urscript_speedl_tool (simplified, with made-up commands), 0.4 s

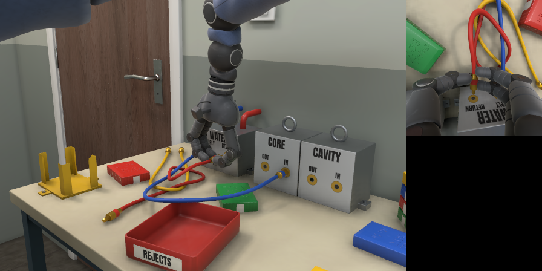R 22 315 915, -10 99 12, -69 -16 71, 6, tips 0 -16 157, 15 11 160, -15 15 160. Camera 362, 0 26 97, 100 0 0

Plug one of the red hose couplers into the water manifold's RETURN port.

speedl(in_tool([-0.015, -0.002, 0.005, 0.00, 0.02, -0.06]), a=5)
rq_move(255)
set_thumb([0.000, 0.000, 0.000])
set_index([0.000, 0.000, 0.000])
set_middle([0.000, 0.000, 0.000])
